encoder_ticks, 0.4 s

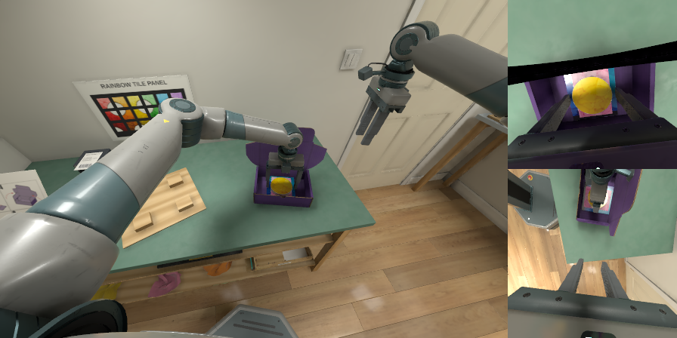R joints 95 39 -79 85 93 -104 -47, 674 -272 301, -1 0 -100, 100 7 -1, 44. L joints 87 6 -109 75 92 -71 73, 648 -34 38, 0 0 -100, 6 -100 0, 110. Torso joints 729. Base. Head 9 46. Camera 137 10 655, 69 11 -72, 15 -99 0
3129,2493,1145,3014,3104,865,1509,44,3036,2115,810,2898,3093,1245,2873,110,729,0,0,2048,2146,2569

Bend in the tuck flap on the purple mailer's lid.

3133,2375,1144,2976,3093,877,1593,44,3036,2224,863,3005,3100,1340,2859,68,731,0,0,2048,2144,2569
